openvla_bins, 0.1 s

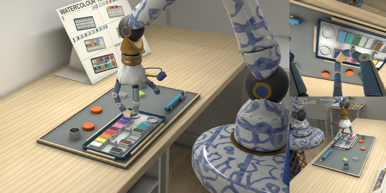R -38 35 1461, 0 90 44, -69 31 -65, 92, tips 0 -112 126, 21 12 147, -23 13 148. Base. Camera 716, 0 -91 -42

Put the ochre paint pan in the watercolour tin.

128 137 114 128 117 121 139 128 128 128 128 128 128 128 128 128 128 128 128
